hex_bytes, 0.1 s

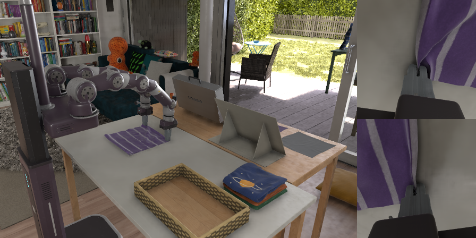R -69 788 1612, -5 100 -5, 78 7 63, 3. L -232 787 1836, -6 100 -5, -77 -8 -63, 2. Base. Camera 1602, 0 38 93, 100 0 0

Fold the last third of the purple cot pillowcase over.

8007EE7EE7EF7FF800FD68008167F68148047FFF49800800800
